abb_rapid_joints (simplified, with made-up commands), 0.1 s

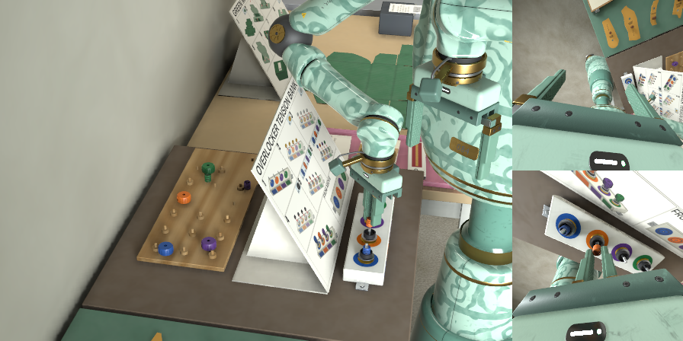R joints 29 48 -95 125 53 -93 128, 159 -180 87, 0 -1 -100, -22 -98 1, 15. L joints 115 35 -103 111 -103 102 -139, 389 134 467, 0 0 -100, 0 -100 0, 110. Torso joints 547. Base. Camera 1264 729 1080, -56 -64 -53, -75 66 -1
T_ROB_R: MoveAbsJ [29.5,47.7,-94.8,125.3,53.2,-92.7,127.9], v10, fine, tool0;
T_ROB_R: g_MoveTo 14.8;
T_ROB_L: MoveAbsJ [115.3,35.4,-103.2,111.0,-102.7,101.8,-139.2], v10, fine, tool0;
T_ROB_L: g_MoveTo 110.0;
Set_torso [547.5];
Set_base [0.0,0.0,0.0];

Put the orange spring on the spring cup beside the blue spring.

T_ROB_R: MoveAbsJ [29.1,47.5,-94.9,124.3,52.4,-91.8,127.3], v40, fine, tool0;
T_ROB_R: g_MoveTo 8.8;
Set_base [0.1,-0.2,0.0];
